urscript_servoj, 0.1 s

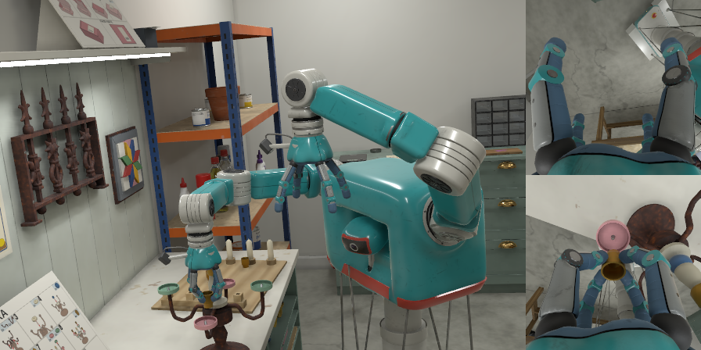R joints 96 20 -72 59 94 -94 -155, 532 -22 225, 0 0 -100, -84 -55 0, 23, tips 0 -18 122, 18 0 122, 0 18 122, -18 0 122. L joints 119 72 -72 92 -55 115 -34, 385 274 490, 0 0 -100, 0 -100 0, 126, tips 0 73 123, 73 0 123, 0 -73 123, -73 0 123. Torso joints 451. Base. Camera 891 1271 774, -37 -91 -20, -91 39 -9
servoj([1.6766, 0.3485, -1.2533, 1.0323, 1.6423, -1.6375, -2.7008]) # right
rq_move(209) # right
set_thumb([0.000, -0.018, 0.122]) # right
set_index([0.018, 0.000, 0.122]) # right
set_middle([0.000, 0.018, 0.122]) # right
set_ring([-0.018, 0.000, 0.122]) # right
servoj([2.0793, 1.2518, -1.2501, 1.6108, -0.9631, 2.0120, -0.6010]) # left
rq_move(0) # left
set_thumb([0.000, 0.073, 0.123]) # left
set_index([0.073, 0.000, 0.123]) # left
set_middle([0.000, -0.073, 0.123]) # left
set_ring([-0.073, 0.000, 0.123]) # left
set_torso([0.451])
set_base([0.000, 0.000, 0.0000])

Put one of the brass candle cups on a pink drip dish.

servoj([1.6386, 0.3465, -1.2680, 1.0554, 1.6176, -1.5943, -2.7503]) # right
rq_move(238) # right
set_thumb([0.000, -0.005, 0.116]) # right
set_index([-0.001, -0.001, 0.112]) # right
set_middle([0.000, -0.001, 0.112]) # right
set_ring([0.001, -0.001, 0.113]) # right
servoj([2.0776, 1.2528, -1.2503, 1.6135, -0.9631, 2.0099, -0.6004]) # left
set_torso([0.452])
set_base([0.000, 0.000, -0.0003])
